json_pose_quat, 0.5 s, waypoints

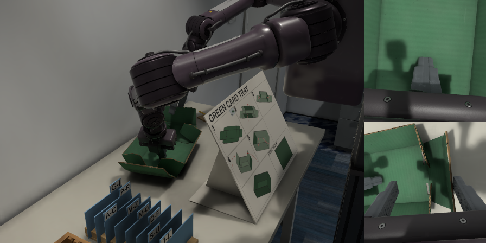R 515 -66 126, 24 19 -95, 13 -98 -17, 80. L 491 84 18, 9 -42 -90, -98 -19 -1, 0. Base. Camera -30 957 614, 41 -81 -42, -89 -45 -1
{"right": {"position": [0.515, -0.066, 0.126], "rotation": [0.091, -0.986, -0.055, -0.126], "gripper": 0.080}, "left": {"position": [0.491, 0.084, 0.018], "rotation": [0.137, 0.753, -0.621, 0.170], "gripper": 0.000}, "base": [0.000, 0.000, 0.000]}

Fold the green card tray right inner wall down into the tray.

{"right": {"position": [0.502, 0.007, 0.137], "rotation": [0.095, -0.986, -0.055, -0.125], "gripper": 0.079}, "left": {"position": [0.490, 0.083, 0.009], "rotation": [0.138, 0.753, -0.621, 0.168]}}
